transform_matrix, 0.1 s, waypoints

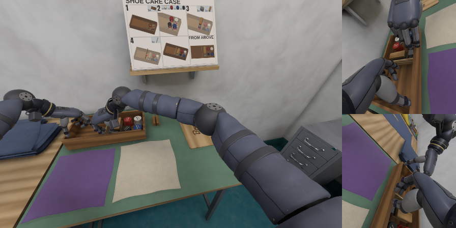R 612 184 910, 25 4 -97, 8 99 6, 17, tips 15 31 124, 24 63 125, 6 63 126, -10 40 66, -21 39 59. L 655 314 902, 0 0 -100, -53 85 0, 68, tips 15 3 125, 20 -99 126, 6 -61 115, -11 -46 102, -19 -38 83. Base. Head -11 37. Camera 136 -17 1324, 78 -16 -60, -20 -98 0
right matrix: -0.966 0.079 0.245 0.612 0.092 0.995 0.043 0.184 -0.241 0.064 -0.968 0.910; gripper: 0.017; thumb: 0.015 0.031 0.124; index: 0.024 0.063 0.125; middle: 0.006 0.063 0.126; ring: -0.010 0.040 0.066; little: -0.021 0.039 0.059
left matrix: -0.846 -0.533 -0.001 0.655 -0.533 0.846 0.001 0.314 0.000 0.002 -1.000 0.902; gripper: 0.068; thumb: 0.015 0.003 0.125; index: 0.020 -0.099 0.126; middle: 0.006 -0.061 0.115; ring: -0.011 -0.046 0.102; little: -0.019 -0.038 0.083
base: 0.000 0.000 0.000
head: -0.201 0.642

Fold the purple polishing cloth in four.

right matrix: -0.967 0.077 0.241 0.612 0.087 0.996 0.030 0.184 -0.238 0.050 -0.970 0.910; gripper: 0.016; index: 0.024 0.062 0.125; ring: -0.010 0.040 0.065; little: -0.021 0.039 0.058
left gripper: 0.096; thumb: 0.015 0.012 0.123; index: 0.021 -0.105 0.125; middle: 0.005 -0.102 0.125; ring: -0.012 -0.102 0.123; little: -0.029 -0.100 0.104
base: 0.000 0.000 0.001
head: -0.194 0.639
